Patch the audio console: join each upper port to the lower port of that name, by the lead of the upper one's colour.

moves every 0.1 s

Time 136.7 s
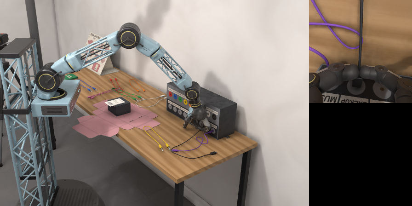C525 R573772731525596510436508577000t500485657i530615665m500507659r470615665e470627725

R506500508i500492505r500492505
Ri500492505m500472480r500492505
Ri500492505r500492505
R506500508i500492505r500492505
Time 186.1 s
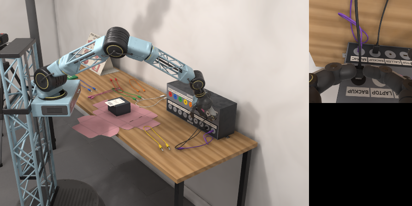C525 R578744718529592526436499577010t500481658i530594676m500514660r470594676e458624681

hold
hold
R501500501
R502501502
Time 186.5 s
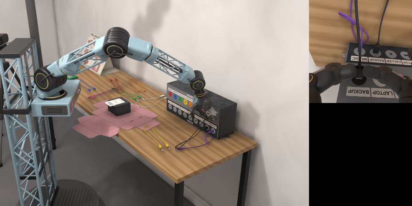C525 R578745718530592526436499577010t500481658i530594676m500514660r470594676e458625681

R503502503
R503502504
R504502504
R504502504
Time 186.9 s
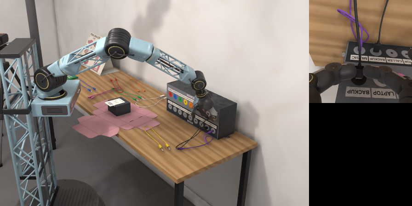C525 R580746720530592526436499577010t500481658i530594676m500514660r470594676e460626682

R504502504
R504501503
R504500502
R505499503t500512494m500481489r500501500
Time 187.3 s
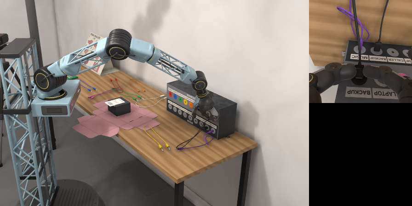C525 R581746720529592526436499577010t500481658i530594676m500514660r470594676e461627683

Rt500514492m500478486
Rt500515491m500476484
Rt500517489m500473482
Rt500519487m500471479
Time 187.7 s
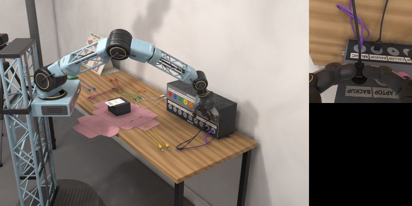C525 R582746721529592526436499577010t500481659i530594676m500514660r470595676e461628684

Rt500519488m500472480
R499500499t500517489i500499501m500475483r500498501
R496499497t500515490m500478486
R493499493t500514491m500480488
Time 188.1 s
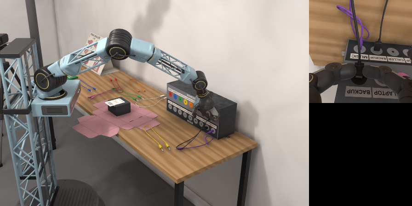C525 R581746721530592526436499577010t500481659i530594677m500514660r470594676e461627683

R491500487t500510493i500497501m500485491r500497501
R490501478t500507495i500496501m500491495r500496502
R491502472500499500500t500507496i500498500r500498501
R493507467500499501500i500501499r500501500
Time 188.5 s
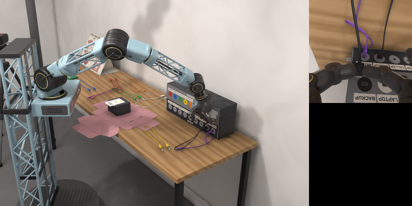C525 R577747711530592526435500576010t500481659i530590678m500514660r470591678e457626678

R495514467t500506496i500503499
R498523467501500501500i500503499m500491495r500503499
R500528468501500501500
R501531468501500501500m500492496
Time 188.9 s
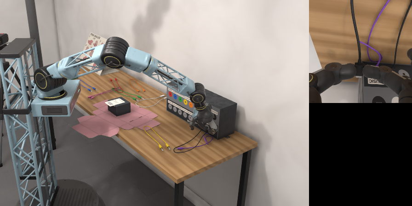C525 R576754699528592527435498576010t500480659i530593677m500514660r470593677e457633669

R501531469501499502500
R501530469
R502530470500500501500
R501527476
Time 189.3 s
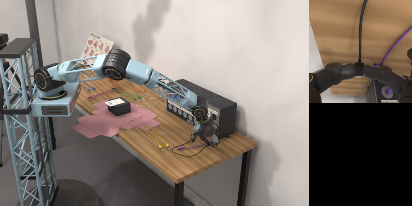C525 R577769685526593528435495575010t500481658i530593677m500514661r470594677e459646663

R500523483500500500500
R500519491500500500500
R500516496t500504498m500494497
R500512500500500500500t500502499m500498499
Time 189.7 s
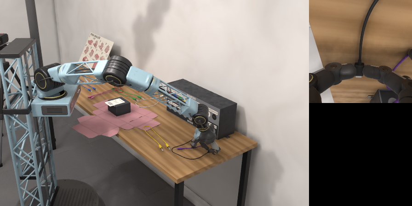C525 R577775682525592529435494576010t500481658i530596675m500514661r470594677e460653660

R499511501t500499500i500498501m500501500
R499510501
Rt500498500m500501500
Rt500498500m500502500
